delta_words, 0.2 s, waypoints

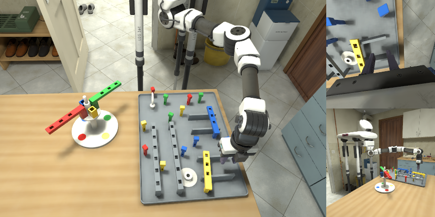R 269 679 324, 0 100 -1, 100 0 9, 33. Base. Camera 761, 4 78 63, 100 -5 0

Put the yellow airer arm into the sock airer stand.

R left 23 up 10 away 11 B500500499
